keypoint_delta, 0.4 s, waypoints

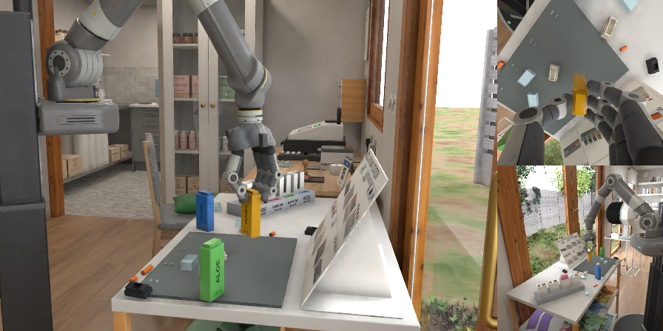R 10 273 1182, 3 100 1, 85 -3 53, 21, tips 0 -24 175, 30 20 178, 0 20 178, -30 19 178. Base. Camera 438, 0 17 99, 100 -1 0

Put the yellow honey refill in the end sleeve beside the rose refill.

R497460651510500501493501463t500522491i500489496m500488495r500488495 B500500500
